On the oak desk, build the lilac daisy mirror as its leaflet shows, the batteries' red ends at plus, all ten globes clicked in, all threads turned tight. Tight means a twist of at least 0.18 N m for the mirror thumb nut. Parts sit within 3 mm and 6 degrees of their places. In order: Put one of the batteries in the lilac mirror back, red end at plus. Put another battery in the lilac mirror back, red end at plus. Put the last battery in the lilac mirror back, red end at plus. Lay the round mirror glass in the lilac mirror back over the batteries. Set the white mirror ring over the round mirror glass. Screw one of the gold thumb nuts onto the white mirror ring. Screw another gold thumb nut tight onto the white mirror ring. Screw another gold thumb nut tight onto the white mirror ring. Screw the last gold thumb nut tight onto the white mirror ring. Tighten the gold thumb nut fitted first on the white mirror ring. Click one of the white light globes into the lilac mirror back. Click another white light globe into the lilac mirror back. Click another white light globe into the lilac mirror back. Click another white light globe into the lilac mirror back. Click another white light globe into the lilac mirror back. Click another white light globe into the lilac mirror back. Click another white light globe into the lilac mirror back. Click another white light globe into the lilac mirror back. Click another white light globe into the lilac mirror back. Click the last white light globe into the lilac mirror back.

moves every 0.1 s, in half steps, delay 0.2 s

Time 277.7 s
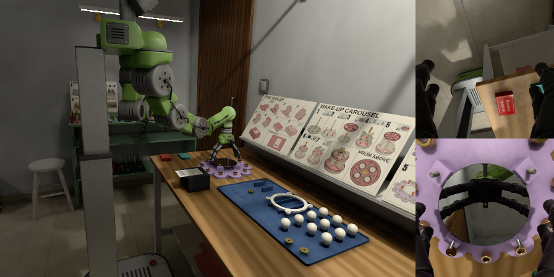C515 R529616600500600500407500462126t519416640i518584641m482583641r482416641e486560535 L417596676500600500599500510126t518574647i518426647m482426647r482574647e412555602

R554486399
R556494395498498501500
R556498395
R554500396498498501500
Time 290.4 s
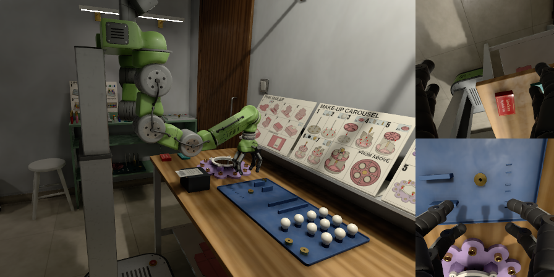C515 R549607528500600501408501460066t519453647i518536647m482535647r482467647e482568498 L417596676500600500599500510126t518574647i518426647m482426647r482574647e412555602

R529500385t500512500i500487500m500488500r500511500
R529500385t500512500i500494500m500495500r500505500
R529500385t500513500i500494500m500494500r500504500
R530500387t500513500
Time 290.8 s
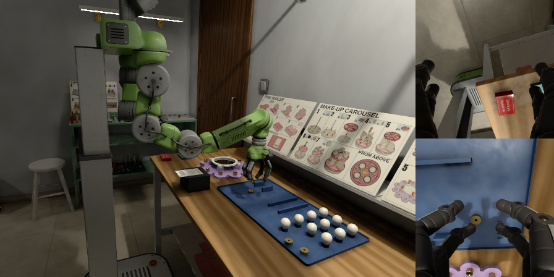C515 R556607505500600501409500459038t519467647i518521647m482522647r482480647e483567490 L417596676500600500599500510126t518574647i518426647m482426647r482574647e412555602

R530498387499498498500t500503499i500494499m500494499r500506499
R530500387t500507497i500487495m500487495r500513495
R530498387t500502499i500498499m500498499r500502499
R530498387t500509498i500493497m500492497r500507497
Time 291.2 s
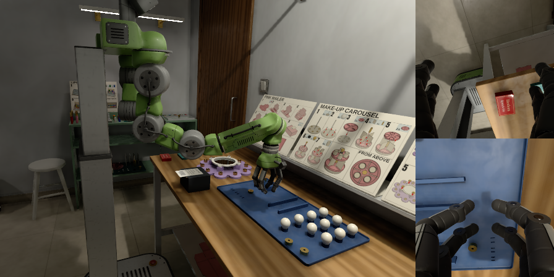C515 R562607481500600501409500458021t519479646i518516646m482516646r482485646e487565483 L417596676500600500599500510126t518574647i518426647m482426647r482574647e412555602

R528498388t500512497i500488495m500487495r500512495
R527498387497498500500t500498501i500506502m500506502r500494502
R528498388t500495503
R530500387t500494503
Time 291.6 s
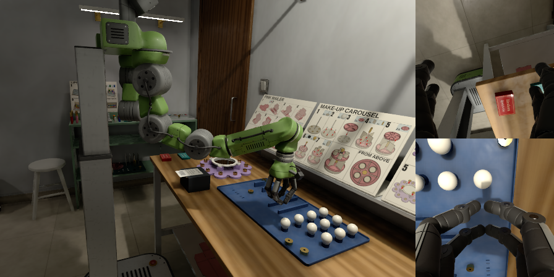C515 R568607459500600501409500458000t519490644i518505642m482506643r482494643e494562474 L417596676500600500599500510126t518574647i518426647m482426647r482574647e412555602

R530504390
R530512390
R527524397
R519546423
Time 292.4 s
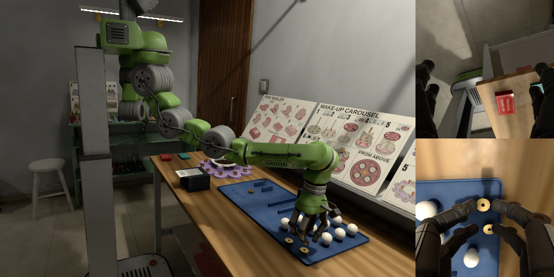C515 R578619421499600501410499457018t519483647i518517646m482517646r482483646e509554455 L417596675500600500599500510126t518574647i518426647m482426647r482574647e412555602

R500512503
hold
hold
hold
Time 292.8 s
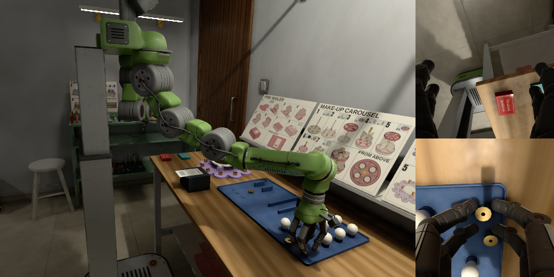C515 R579624421500600500410500457018t519483647i518517646m482517646r482483646e510556454 L417596675500600500599500510126t518574647i518426647m482426647r482574647e412555602

hold
R498500501500498500500
R497504502
R498512504
R499520506
R498524504
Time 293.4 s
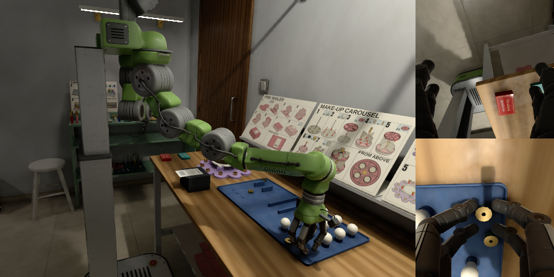C515 R579625421500600500410500457018t519483647i518517646m482517646r482483646e509556455 L417596675500600500599500510126t518574647i518426647m482426647r482574647e412555602

R498518501
hold
hold
hold
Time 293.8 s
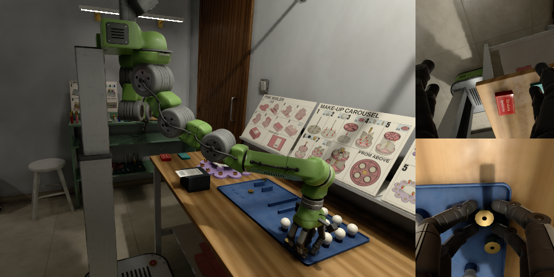C515 R579629422499600500410499457018t519483647i518517646m482517646r482483646e510557455 L417596675500600500599500510126t518574647i518426647m482426647r482574647e412555602

Rt500505500i500496500m500496500r500504500
R497500500
Rt500506500i500495500m500496500r500504500
Rt500505500i500495500m500495500r500504500
Rt500505500i500495500r500504500
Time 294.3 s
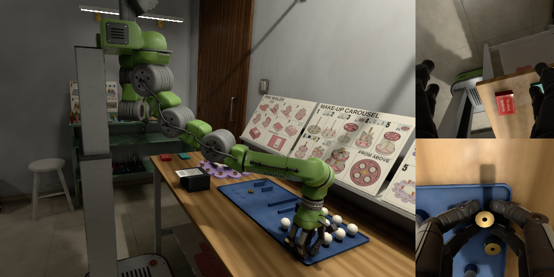C515 R579629422500600500410500457010t519487647i518514646m482514646r482486646e510557455 L417596675500600500599500510126t518574647i518426647m482426647r482574647e412555602

Rt500505500i500495500m500495500r500504500
Rt500505500i500495500m500495500r500504500
Ri500495500m500495500r500504500
Rm500495500r500505500
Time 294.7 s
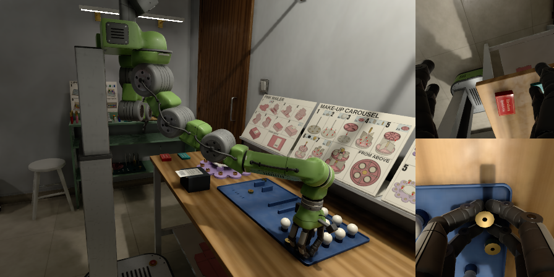C515 R579629422500600500410500457000t519493647i518509647m482509647r482490646e510557455 L417596675500600500599500510126t518574647i518426647m482426647r482574647e412555602

Rt500505498i500494497m500495498r500505498
Rt500510495i500486493m500487494r500512494
Rt500514493i500481490m500482490r500517491
R497488500t500515492i500479489m500480489r500519490
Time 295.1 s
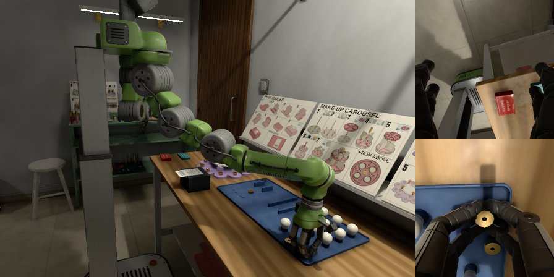C515 R579629422500600500410500456000t519494647i518507647m482506647r482493647e510557455 L417596675500600500599500510126t518574647i518426647m482426647r482574647e412555602

R498468501
R498442504499494498500
R497422512500482500500
R493418528500470500500
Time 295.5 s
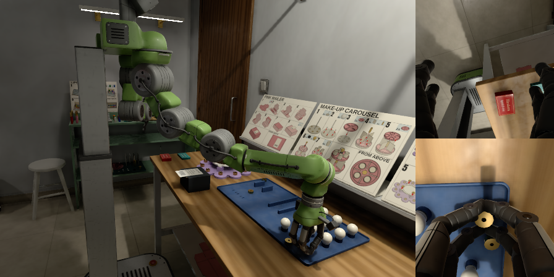C515 R579626422500600500410500456000t519497646i518503645m482505646r482494646e509557455 L417596675500600500599500510126t518574647i518426647m482426647r482574647e412555602

R491428547501464502500
R486450568501460502500
R486464584501458502500
R482478596501458502500
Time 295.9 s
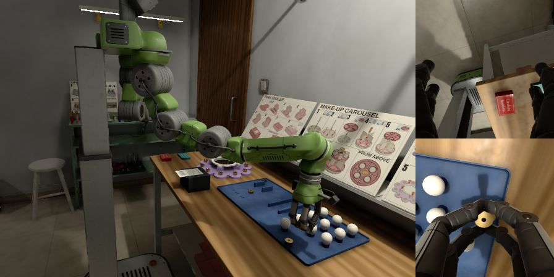C515 R577611429500600500421500439000t519496646i518503645m482505646r482494646e507555458 L417596675500600500599500510126t518574647i518426647m482426647r482574647e412555602

R481488604501460502500
R479496611501460502500
R478498614501460502500
R478498614501460502500
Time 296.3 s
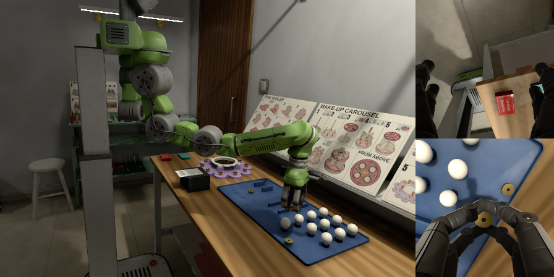C515 R574607449501600500442500419000t519496646i518503645m482505646r482494646e501557468 L417596675500600500599500510126t518574647i518426647m482426647r482574647e412555602

R478500614501458502500
R478500614501458502500
R480500613501460502500
R480500613501460502500
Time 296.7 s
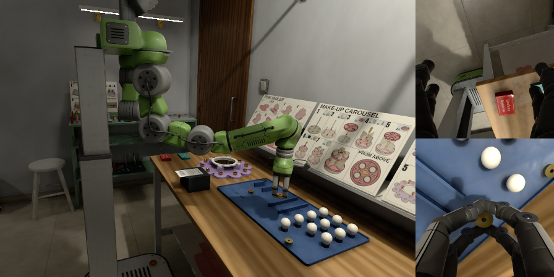C515 R570607472500600499467500405000t519497646i518503645m482505646r482494646e495559478 L417596676500600500599500510126t518574647i518426647m482426647r482574647e412555602

R478500614503460500500
R479498611503460500500
R479498611503460500500
R479500611500460500500
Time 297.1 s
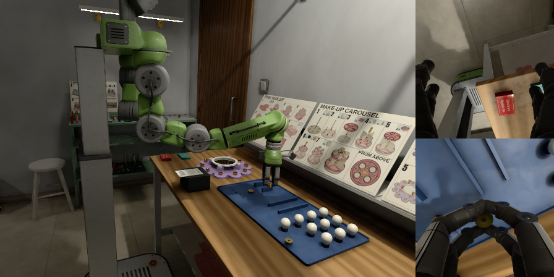C515 R566607496500600500496500400000t519496646i518503645m482505646r482494646e491560486 L417596676500600500599500510126t518574647i518426647m482426647r482574647e412555602

R479500611500460500500
R479500611503460500500
R480498610503460500500
R479498608503462500500
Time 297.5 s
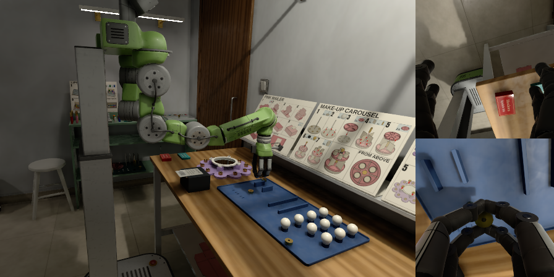C515 R561607519500600499524499403000t519496646i518503645m482505646r482494646e490559494 L417596676500600500599500510126t518574647i518426647m482426647r482574647e412555602

R479498608502462499500
R479498611502460499500
R479498611502460499500
R479498611503460500500
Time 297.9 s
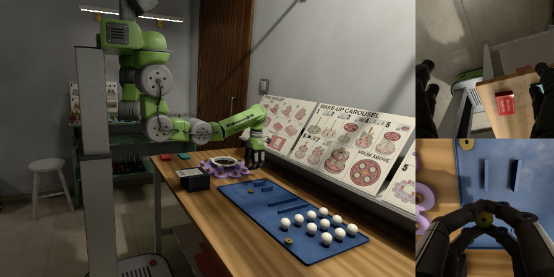C515 R557607542500600499550499414000t519496646i518503645m482505646r482494646e491558504 L417596676500600500599500510126t518574647i518426647m482426647r482574647e412555602

R479498608503460500500
R479498608502460499500
R481500607502462499500
R481506604502462499500
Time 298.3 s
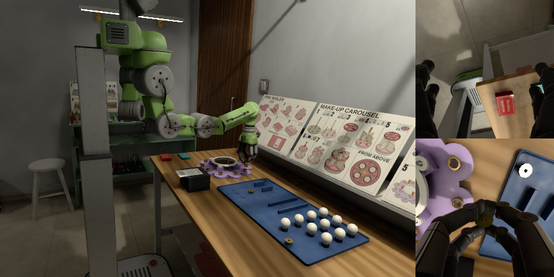C515 R553607565500600499573500431000t519496646i518503645m482505646r482494646e493554516 L417596676500600500599500510126t518574647i518426647m482426647r482574647e412555602

R482512599503464500500
R485520579503470500500
R491524552504482499500
R496522525503490498500
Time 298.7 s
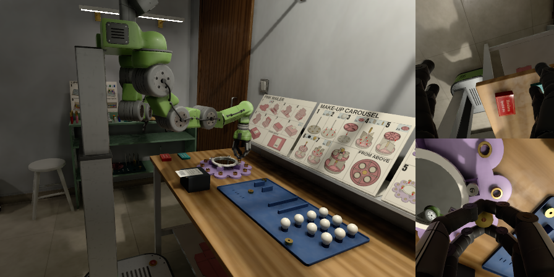C515 R549609587499600499588500453000t519496646i518503645m482505646r482494646e496547530 L417596676500600500599500510126t518574647i518426647m482426647r482574647e412555602

R499512508
R500504500
hold
hold
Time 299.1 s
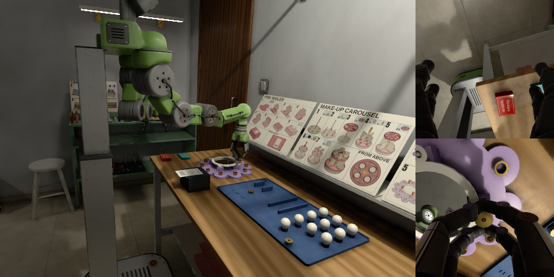C515 R548613593500600499591500459000t519496646i518504645m482505646r482494646e497546535 L417596676500600500599500510126t518574647i518426647m482426647r482574647e412555601

hold
R500504497501476502500
R500508497501452502500
R500512497500448500500
